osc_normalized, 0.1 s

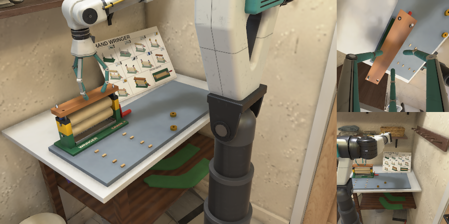R 582 6 209, 1 -1 -100, -100 0 -1, 70, tips 0 -41 199, 36 21 200, -36 21 199. Base. Camera -306 624 706, 56 -67 -49, -77 -63 -3

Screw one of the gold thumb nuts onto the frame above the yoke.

[-0.081, -0.080, 0.003, 0.000, 0.000, 0.000, 0.43, 0.000, 0.027, 0.000, -0.022, -0.013, 0.000, 0.023, -0.013, 0.000, 0.000, 0.000, 0.000]
